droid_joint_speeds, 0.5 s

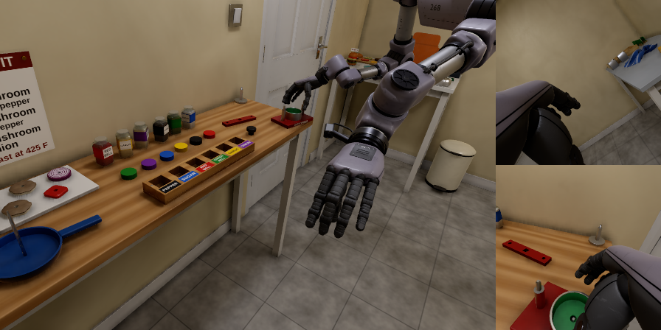R joints -31 10 116 -27 -55 97, 334 -378 941, 42 16 -89, 35 -94 0, 86, tips 15 -3 124, 25 97 126, 5 97 125, -15 97 122, -38 96 106. L joints 71 8 2 115 23 -106, 807 375 1060, 40 28 -88, -76 -44 -48, 96, tips 15 12 123, 26 -105 124, 5 -106 125, -16 -106 122, -40 -102 103. Torso joints 695. Base. Camera 1117 652 1383, -42 -75 -51, -89 45 8

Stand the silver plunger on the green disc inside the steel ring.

[0.03, 0.19, -0.06, -0.02, -0.06, 0.34, 0.33, 0.000, 0.026, 0.000, -0.003, -0.025, 0.000, 0.000, -0.023, 0.000, 0.003, -0.024, 0.000, 0.007, -0.032, 0.006, 0.00, 0.00, 0.00, 0.01, 0.00, -0.01, 0.00, 0.000, 0.000, 0.000, 0.000, 0.000, 0.000, 0.000, 0.000, 0.000, 0.000, 0.000, 0.000, 0.000, 0.000, 0.000, 0.000, 0.000, 0.000, 0.000]
